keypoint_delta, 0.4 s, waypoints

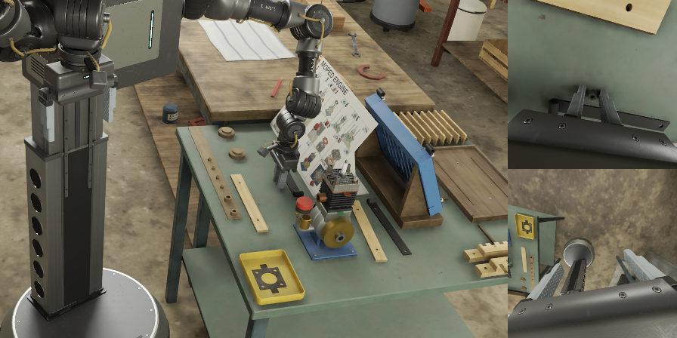R -209 696 1076, 0 100 0, -71 0 -70, 110. L 269 1273 1783, 0 100 0, -31 0 95, 26. Base. Camera 2086, 9 57 82, 99 -15 0

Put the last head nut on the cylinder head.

R500500500 L501498499507499475491499525 B500500500
